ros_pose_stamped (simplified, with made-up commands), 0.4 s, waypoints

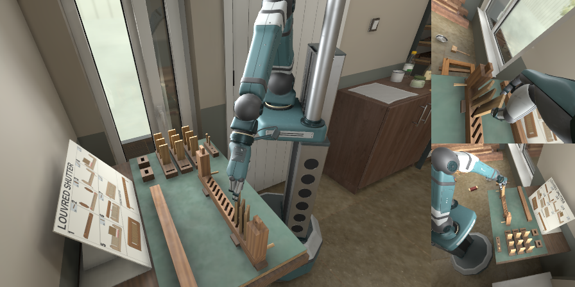R 191 547 191, 6 -1 -100, 18 98 0, 19, tips 15 24 124, 16 70 125, 6 45 62. Base. Camera 146 1014 649, 18 -83 -53, -98 -18 -5
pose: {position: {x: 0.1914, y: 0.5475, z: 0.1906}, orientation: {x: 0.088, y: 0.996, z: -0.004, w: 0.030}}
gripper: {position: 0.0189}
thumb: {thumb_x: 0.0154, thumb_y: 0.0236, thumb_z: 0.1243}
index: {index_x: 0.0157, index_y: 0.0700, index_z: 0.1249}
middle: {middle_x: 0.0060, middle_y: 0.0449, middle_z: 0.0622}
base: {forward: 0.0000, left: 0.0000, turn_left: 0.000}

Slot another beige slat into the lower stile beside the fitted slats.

pose: {position: {x: 0.1883, y: 0.5488, z: 0.1811}, orientation: {x: 0.086, y: 0.996, z: -0.004, w: 0.030}}
gripper: {position: 0.0038}
thumb: {thumb_x: 0.0161, thumb_y: 0.0322, thumb_z: 0.1221}
index: {index_x: 0.0166, index_y: 0.0615, index_z: 0.1231}
middle: {middle_x: 0.0060, middle_y: 0.0449, middle_z: 0.0621}
base: {forward: 0.0001, left: 0.0000, turn_left: 0.000}
